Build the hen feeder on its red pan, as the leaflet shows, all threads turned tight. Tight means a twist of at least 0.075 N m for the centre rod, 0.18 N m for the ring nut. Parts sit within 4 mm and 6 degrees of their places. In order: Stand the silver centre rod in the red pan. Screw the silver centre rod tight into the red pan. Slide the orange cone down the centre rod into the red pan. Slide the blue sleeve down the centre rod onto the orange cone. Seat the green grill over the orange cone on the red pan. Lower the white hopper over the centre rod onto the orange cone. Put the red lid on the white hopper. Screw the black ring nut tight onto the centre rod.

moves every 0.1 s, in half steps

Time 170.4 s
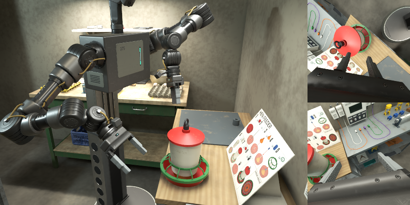C521 R485620413572562468459500409110e374595432 L526600500510594468477534591048e560501553

done
